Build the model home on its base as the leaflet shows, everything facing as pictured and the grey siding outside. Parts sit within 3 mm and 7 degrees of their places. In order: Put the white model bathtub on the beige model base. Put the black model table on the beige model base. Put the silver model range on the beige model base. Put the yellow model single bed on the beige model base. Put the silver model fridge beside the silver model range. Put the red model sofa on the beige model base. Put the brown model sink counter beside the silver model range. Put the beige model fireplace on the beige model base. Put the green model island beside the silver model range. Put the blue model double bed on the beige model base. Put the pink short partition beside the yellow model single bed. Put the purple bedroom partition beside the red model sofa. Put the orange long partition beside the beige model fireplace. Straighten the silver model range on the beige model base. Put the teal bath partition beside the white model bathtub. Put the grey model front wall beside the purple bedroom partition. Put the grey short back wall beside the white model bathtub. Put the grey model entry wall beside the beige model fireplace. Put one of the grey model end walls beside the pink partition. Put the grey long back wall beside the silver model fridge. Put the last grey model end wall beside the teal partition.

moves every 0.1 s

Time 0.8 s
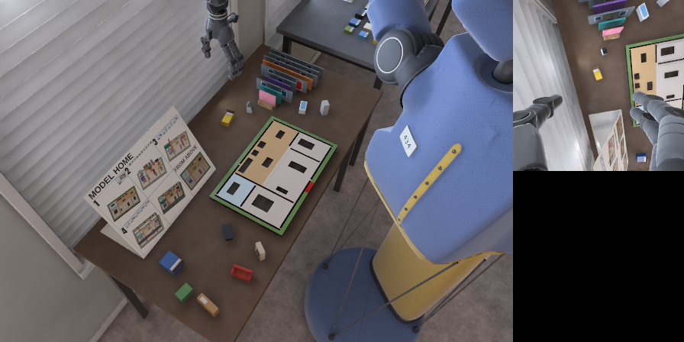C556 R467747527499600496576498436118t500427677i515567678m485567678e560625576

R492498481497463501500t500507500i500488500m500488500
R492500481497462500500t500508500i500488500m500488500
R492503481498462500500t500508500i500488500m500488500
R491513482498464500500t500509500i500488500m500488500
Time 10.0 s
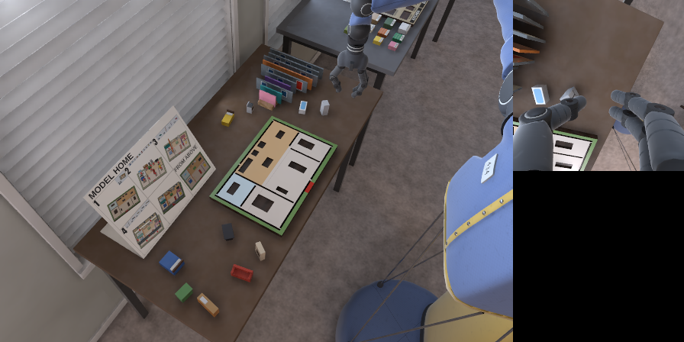C556 R587794547501599489597496474040t500468676i515531678m485530678e688671557

R499499498
R499500497
hold
R499499498
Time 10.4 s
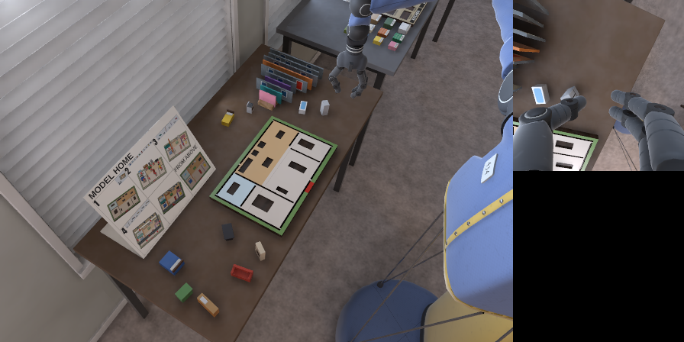C556 R587795547501599490596496474040t500468676i515531678m485530678e688674557

R499499498
R499499498
R499499497
R499499497
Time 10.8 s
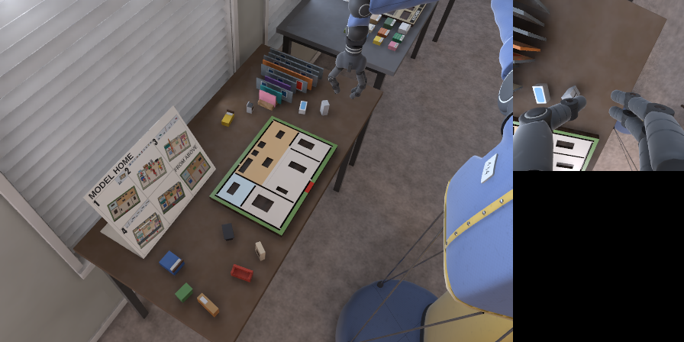C556 R586795546501599490596496474040t500468676i515531678m485530678e687676557

R499499497
R498499497e498507501
R497499497e497507501
R497498497e497505501
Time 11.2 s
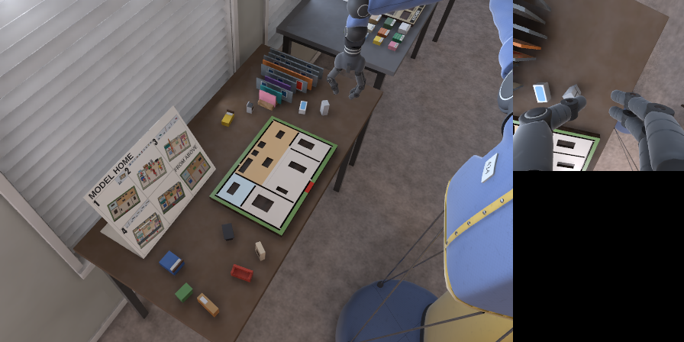C556 R585795546501599489596496474040t500468676i515531678m485530678e687678557

R498498497e497504501
R498498498501500500500
R497498498
R497499497501499500500
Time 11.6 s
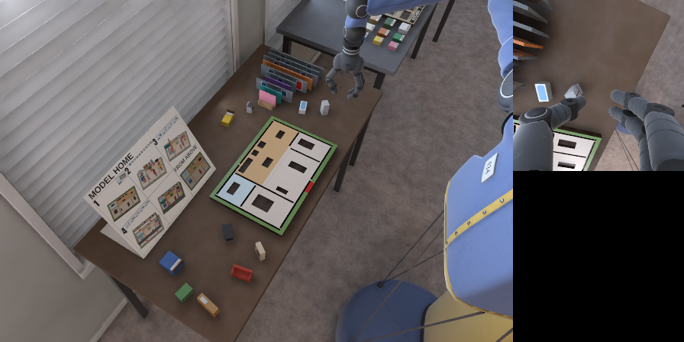C556 R583795545502600490596496474040t500468676i515531678m485530678e686679557

R497498497
R497497497
R497497498e494502502
R497497498501499499500
